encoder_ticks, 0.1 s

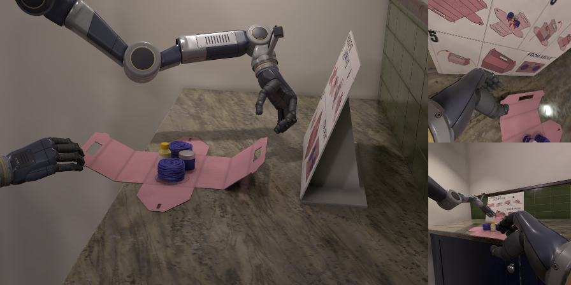R joints 59 -25 -16 105 84 -98 -60, 328 -86 962, 17 88 -44, 75 18 64, 38, tips 15 20 124, 21 74 126, 4 74 125, -12 74 122, -27 76 109. L joints 14 62 29 39 21 -89 15, 672 265 1010, -7 -86 -51, -86 -21 47, 45, tips 15 -17 124, 21 -76 125, 4 -77 125, -12 -79 122, -28 -78 109. Torso joints 643. Base. Camera 1079 -1264 1470, -32 89 -32, 94 35 4
2718,1760,1869,3243,3005,933,1364,38,15,20,124,21,74,126,4,74,125,-12,74,122,-27,76,109,2207,2752,2379,2489,2284,1037,2223,45,15,-17,124,21,-76,125,4,-77,125,-12,-79,122,-28,-78,109,643,0,0,2048

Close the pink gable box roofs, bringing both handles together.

2718,1760,1869,3243,3005,933,1364,39,15,20,124,21,74,126,4,73,125,-13,73,121,-28,76,109,2207,2742,2380,2483,2285,1050,2215,41,15,-19,124,21,-73,125,4,-73,125,-12,-74,122,-28,-76,109,643,0,0,2048
